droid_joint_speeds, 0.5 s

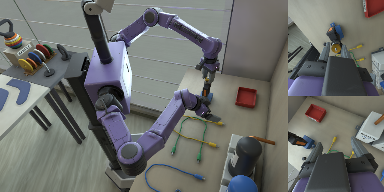R joints 105 71 75 129 -103 -67 74, 539 -212 1025, 68 16 -71, 23 -97 0, 94. L joints 130 -5 37 67 -2 -83 93, 564 10 1035, 0 0 -100, 50 -87 0, 38. Torso joints 748. Base. Camera 325 -840 1838, -10 69 -72, 99 0 -14

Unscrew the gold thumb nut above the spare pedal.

[0.00, 0.00, 0.00, 0.00, 0.00, 0.00, 0.00, 0.00, -0.23, 0.23, 0.45, 0.01, -0.46, -0.22, -1.71, 0.59, -0.001, 0.000, 0.000, 0.000]
